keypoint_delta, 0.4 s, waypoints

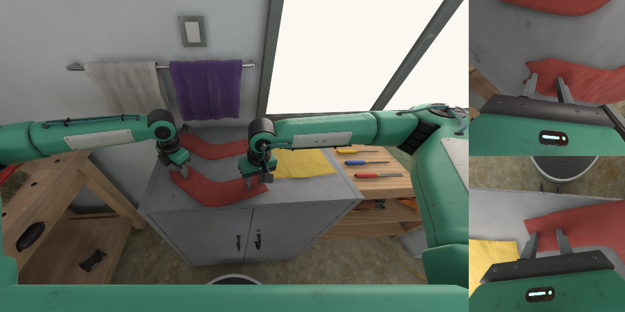R 72 458 323, 0 100 -1, -95 0 -30, 39. L -203 458 373, 0 100 0, 81 0 -58, 40. Base. Head 0 45. Camera 1372, 0 71 71, 100 0 0

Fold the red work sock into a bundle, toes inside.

R495503499489499496512499502 L503503498490500506511500492
